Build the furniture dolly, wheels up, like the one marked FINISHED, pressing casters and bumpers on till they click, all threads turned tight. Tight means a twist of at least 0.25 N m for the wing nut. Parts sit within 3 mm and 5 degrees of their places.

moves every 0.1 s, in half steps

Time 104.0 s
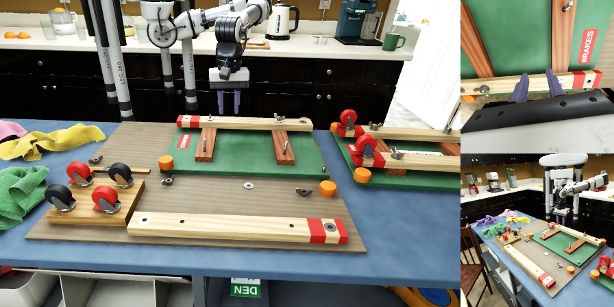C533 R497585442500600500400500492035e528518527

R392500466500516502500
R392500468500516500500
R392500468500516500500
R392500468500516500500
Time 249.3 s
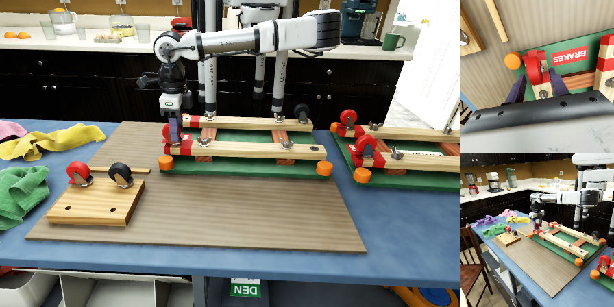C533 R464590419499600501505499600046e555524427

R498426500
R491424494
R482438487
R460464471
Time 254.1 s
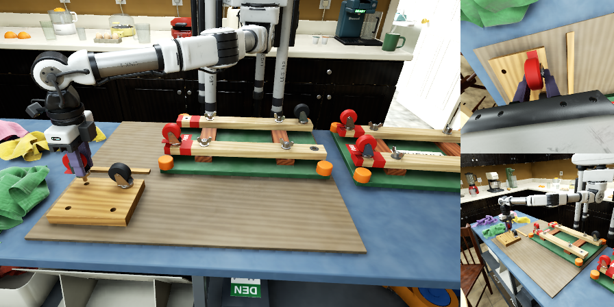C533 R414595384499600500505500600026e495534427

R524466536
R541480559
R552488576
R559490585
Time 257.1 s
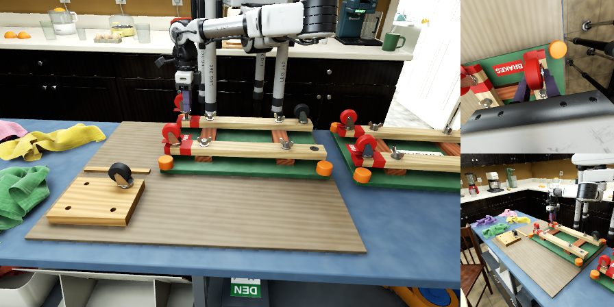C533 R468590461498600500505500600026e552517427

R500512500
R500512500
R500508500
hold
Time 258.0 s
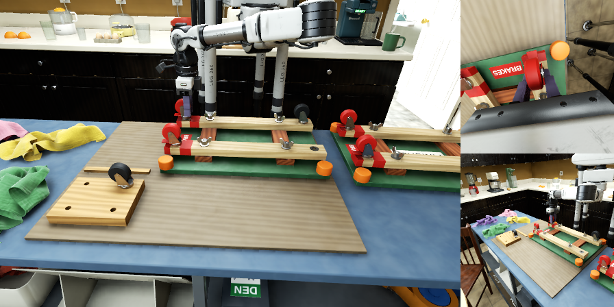C533 R468594461498600500504500600026e551519427

R500526500
R500526500
R500532500
R502532500
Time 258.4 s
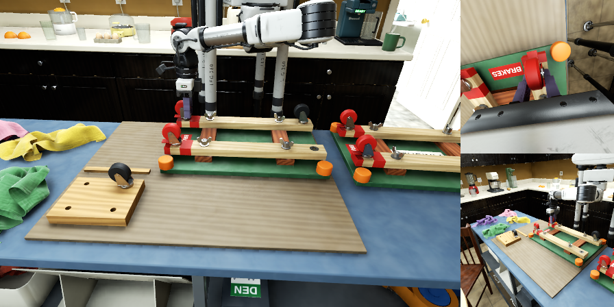C533 R467595461498600500505500600027e551520426

hold
R502532500
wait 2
R498502498500500500500
hold
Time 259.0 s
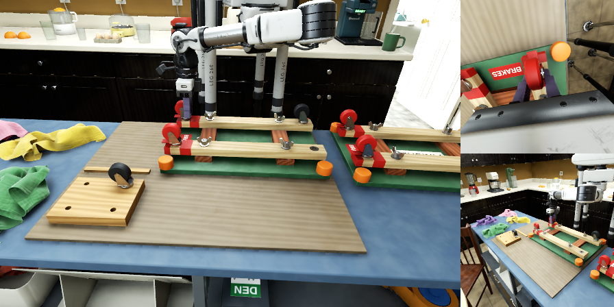C533 R467595461498600500505500600027e551520427

hold
hold
hold
R498498498
R498496498
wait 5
R498496498500500500520
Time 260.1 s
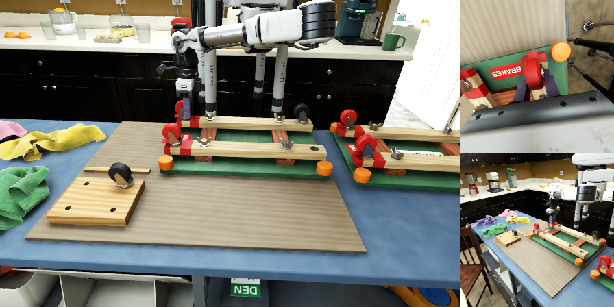C533 R467595461498600500505500600026e551520427

hold
hold
hold
hold
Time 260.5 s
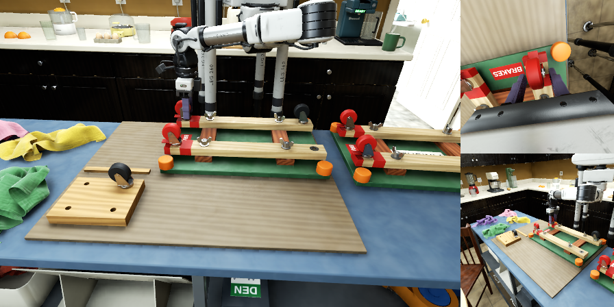C533 R467595461497600500505500600047e551519427

hold
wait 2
R500488500
R500472500
R500446500
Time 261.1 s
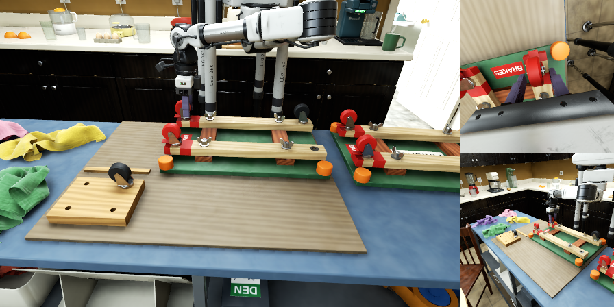C533 R467593461498600500505500600047e552518427

R500426498
R497424491
R491438478
R483464455
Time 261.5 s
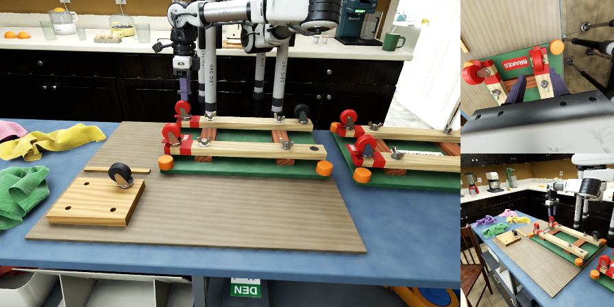C533 R466577459497600500505500600047e554512430

R477486431
R470498414
R465500405500500498500
R464502401
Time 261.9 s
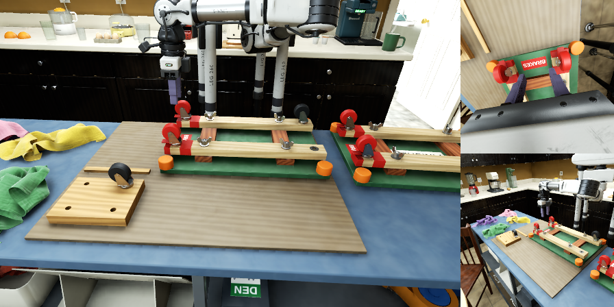C533 R460575442498600501505499600047e551514428

R464502401
R464502401
R464502401
R463504403
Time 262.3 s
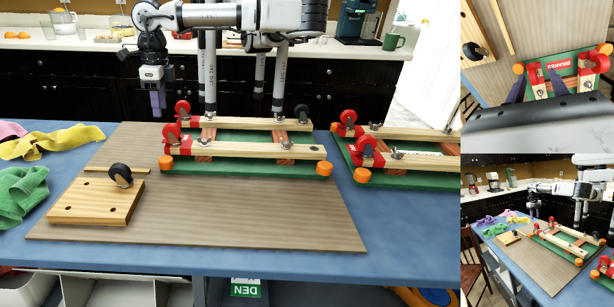C533 R454576423498600501505499600047e544517426

R466504401
R466504401498500498500
R466502401
R463504403
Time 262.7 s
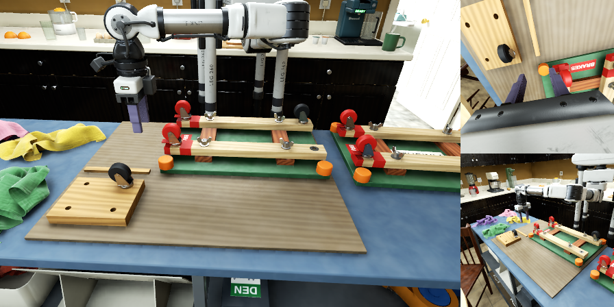C533 R445576400499600501505499600047e533520423

R465510407498500500500
R472528424
R481546446
R488548472
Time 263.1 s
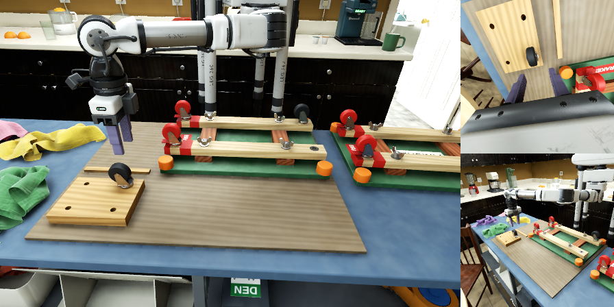C533 R439582384500600501505499600047e522525422

R493536491
R498518500
hold
hold
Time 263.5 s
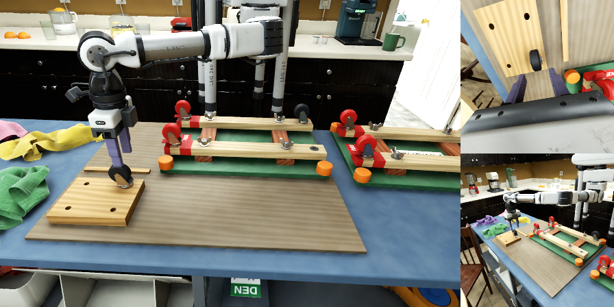C533 R439587382499600501505499600047e521528422

hold
hold
R500510500
R502522500
R502538500
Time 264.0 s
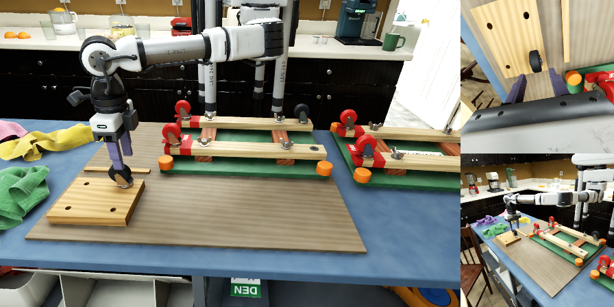C533 R439590382499600500505500600047e521529422

R500550500
R500556500
R500556500
R500544500
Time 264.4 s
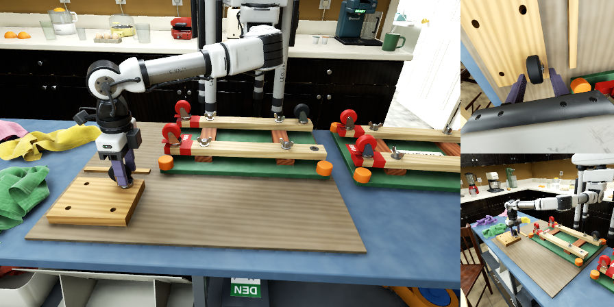C533 R439601382499600501505499600047e521534421

R500528500
R500512500
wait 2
R500500500500500500460
R500500500500500500460
R500500500500500500460
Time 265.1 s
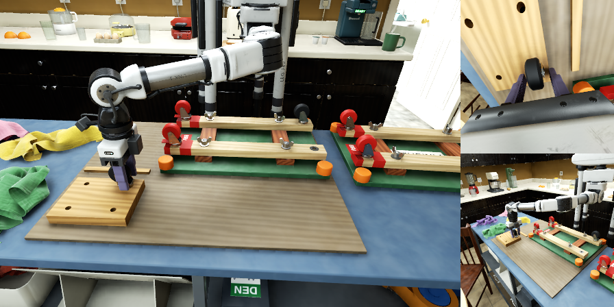C533 R439604382499600501505499600047e521536421

hold
hold
R500500500500500500469
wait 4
R500486500
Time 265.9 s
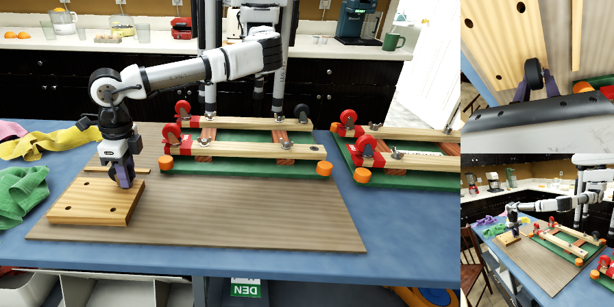C533 R439604382499600501505499600026e521536421

R500468500
R502446500
R508434503
R529444507
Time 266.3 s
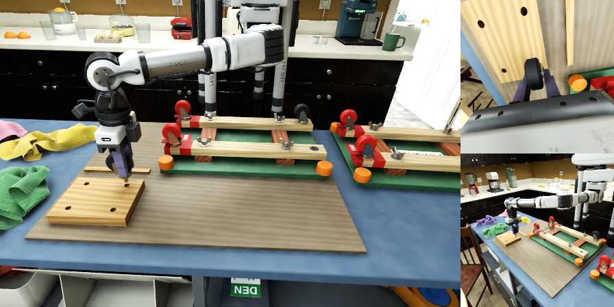C533 R439594383499600500505500600026e522531421

R555466513
R582480520
R599486524
R607486526
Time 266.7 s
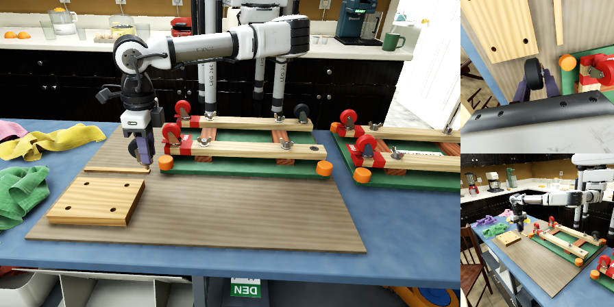C533 R455588386499600500505500600026e539526423

R607486528e608492524
R607486528
R609488528
R609486526
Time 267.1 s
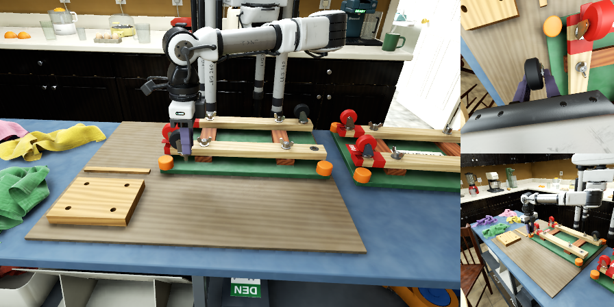C533 R478585392499600500505500600026e562524429

R609486526
R609486526
R609486526
R609486526
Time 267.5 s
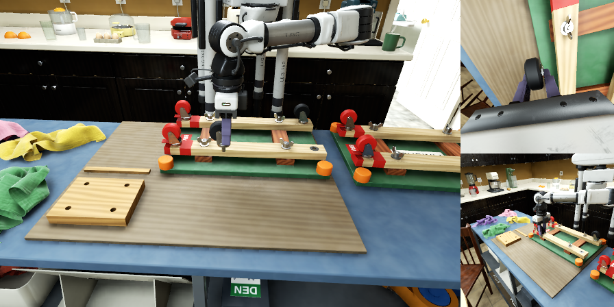C533 R501583398499600500505500600026e581522441

R609486526
R609486526
R607488528
R607488528
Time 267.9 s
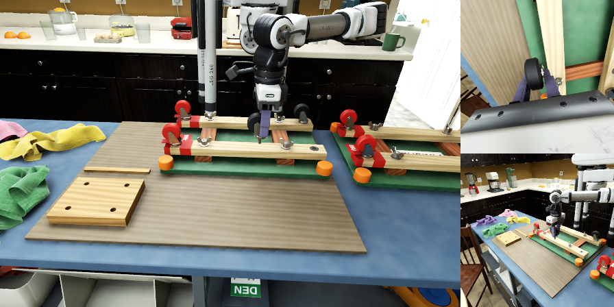C533 R521580403499600500505500600026e598522458

R607486528
R607484526
R607488526
R601498525
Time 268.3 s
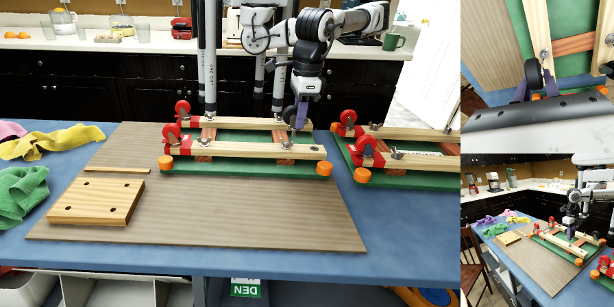C533 R547577409499600500505500600026e609522476

R589510523
R564538517
R537560508e515542523
R514556502e507536505
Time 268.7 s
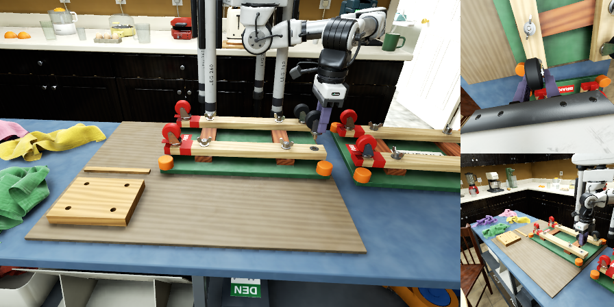C533 R561584413499600500505500600026e613528487

R504538501
R500518500
hold
hold
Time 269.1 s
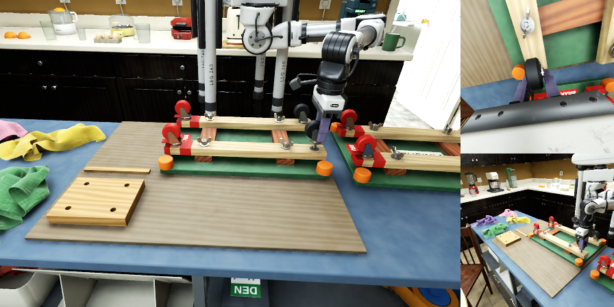C533 R562589413499600500505500600026e614531487

hold
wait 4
R502500500500500502500
R502504500
R500510500
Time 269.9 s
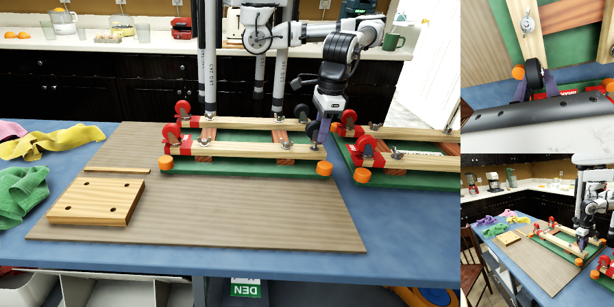C533 R562590412499600500505500600026e614531488

R500514502
R500514502
R500508500
hold
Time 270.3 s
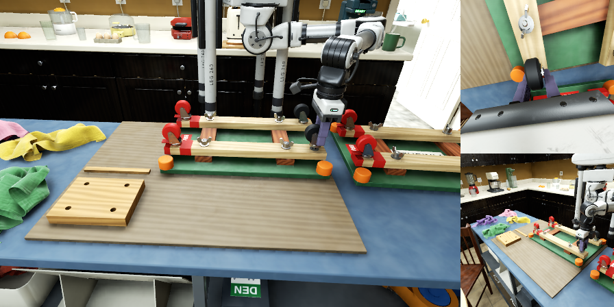C533 R562592413498600500505500600026e614532488

hold
hold
R500508500
R500518500
R500524500
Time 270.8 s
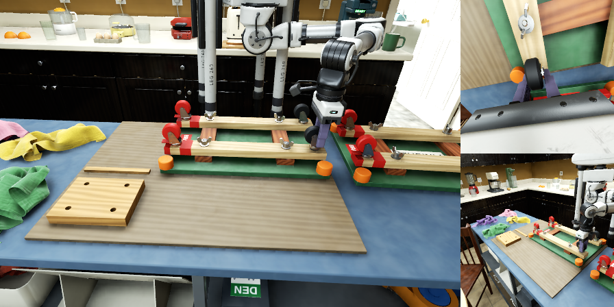C533 R562594413499600500505500600026e614533488

R500526500
R500528500
R500534500
hold
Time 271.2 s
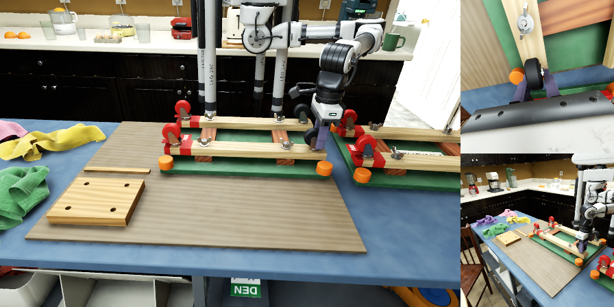C533 R562595413499600499505501600027e614534487

hold
hold
R500524500
R500516500
R500506500
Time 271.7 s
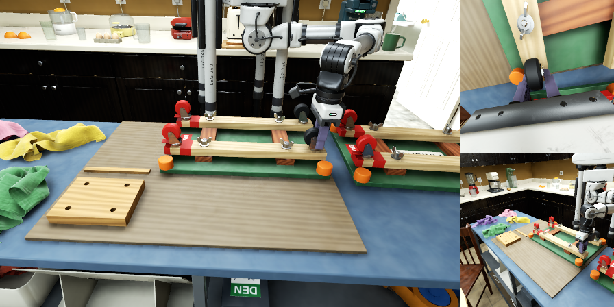C533 R562595413498600499505501600027e614534488

R500496500
hold
R500494500
hold
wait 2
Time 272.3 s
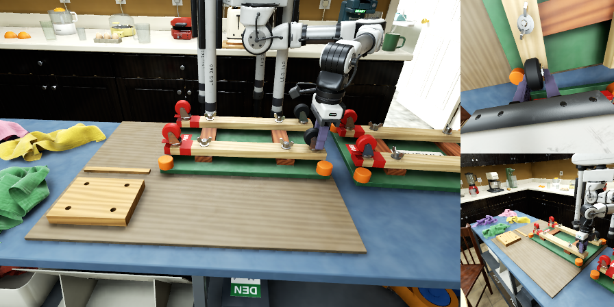C533 R562595413498600500505501600026e614534488

R500496500500500498520
hold
hold
hold
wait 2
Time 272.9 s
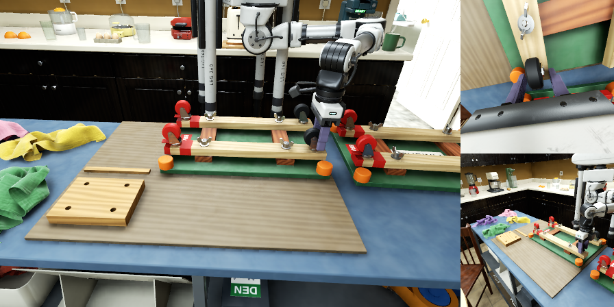C533 R562594413499600499505501600046e614533488

hold
hold
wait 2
R500488500
R500470500
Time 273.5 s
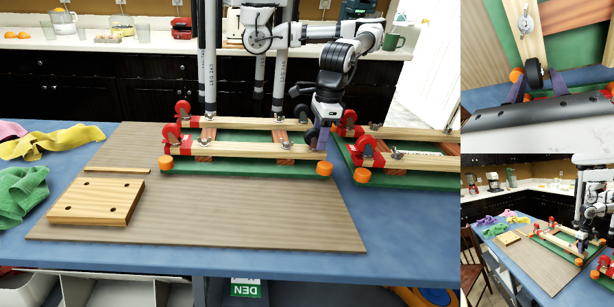C533 R562594413499600500505500600046e614533488

R502444500
R500424502
R495420515
R489428533502500500540
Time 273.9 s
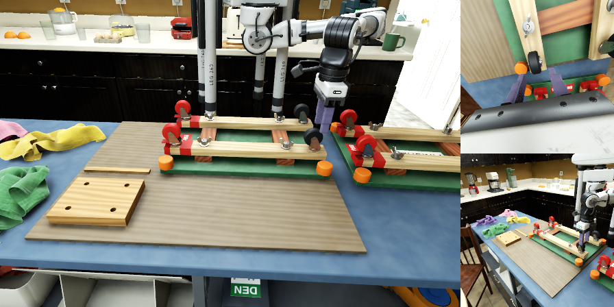C533 R561580414499600499505501600046e613526489

R481440556502500502540
R474452573500500502540
R471460580500500500540
R471466576500500500540
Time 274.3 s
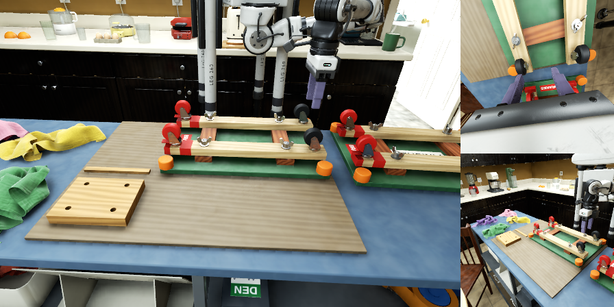C533 R557568428499600499505501600063e614520498

R479476555502500500540
R489486533502500500532
R494494513
R497498504
